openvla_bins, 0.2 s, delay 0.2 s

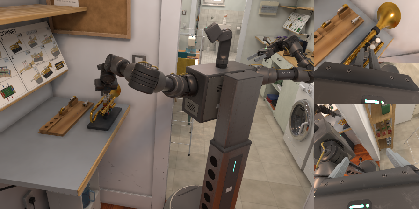R 648 -308 1644, -89 46 9, -3 -26 97, 110. L -285 -63 1315, -27 42 87, 93 -11 34, 16. Base. Camera 699, 5 -90 -43

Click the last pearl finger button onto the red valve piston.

128 128 128 128 128 128 255 127 131 131 128 128 128 0 128 128 128
